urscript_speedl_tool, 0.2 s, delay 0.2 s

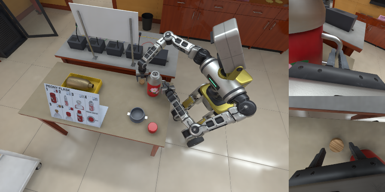R 2 1027 823, 0 100 0, 100 0 7, 75. L 199 979 746, -17 34 92, 98 0 18, 12. Base. Camera 1089, 2 85 53, 100 -2 0

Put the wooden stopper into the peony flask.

speedl(in_tool([0.000, -0.001, 0.046, 0.00, 0.00, 0.00]), a=5) # right
rq_move(81) # right
speedl(in_tool([0.000, 0.000, 0.000, 0.00, 0.00, 0.00]), a=5) # left
rq_move(255) # left
set_base([0.000, 0.000, 0.00])
